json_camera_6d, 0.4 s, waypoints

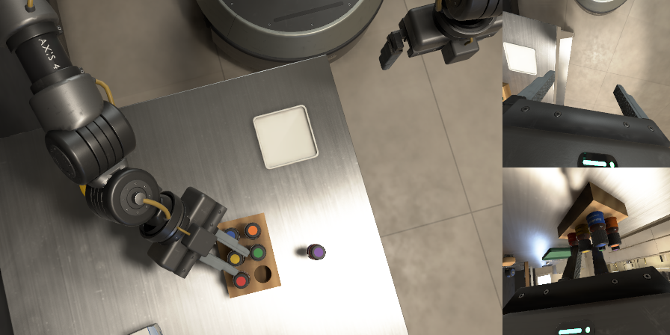R -25 134 843, 66 48 58, 52 -85 11, 21. L 244 -163 797, 0 13 99, 97 -26 4, 110. Camera 928, 0 -13 -99
{"right": {"position": [-0.025, 0.134, 0.843], "rotation": [-0.548, -0.229, 0.804, 0.518, -0.848, 0.111], "gripper": 0.021}, "left": {"position": [0.244, -0.163, 0.797], "rotation": [-0.258, -0.958, 0.127, 0.966, -0.255, 0.037], "gripper": 0.110}}

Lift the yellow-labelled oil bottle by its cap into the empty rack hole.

{"right": {"position": [-0.024, 0.134, 0.843], "rotation": [-0.549, -0.230, 0.804, 0.519, -0.848, 0.112], "gripper": 0.035}, "left": {"position": [0.244, -0.163, 0.797], "rotation": [-0.258, -0.958, 0.127, 0.966, -0.255, 0.038], "gripper": 0.110}}
